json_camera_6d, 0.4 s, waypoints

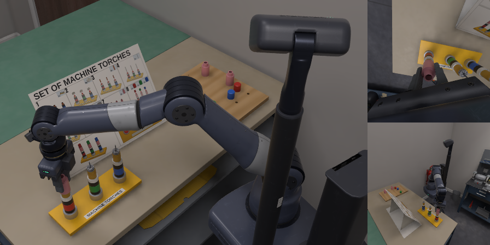R -335 167 1282, -1 74 67, 26 -65 72, 31. Base. Camera 1147, 0 -74 -67
{"arm": {"position": [-0.335, 0.167, 1.282], "rotation": [-0.966, -0.180, 0.185, 0.258, -0.649, 0.716], "gripper": 0.031}, "base": [0.000, 0.000, 0.000]}

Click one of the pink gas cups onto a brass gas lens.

{"arm": {"position": [-0.334, 0.176, 1.289], "rotation": [-0.966, -0.179, 0.185, 0.258, -0.649, 0.715], "gripper": 0.001}, "base": [0.000, 0.000, 0.000]}
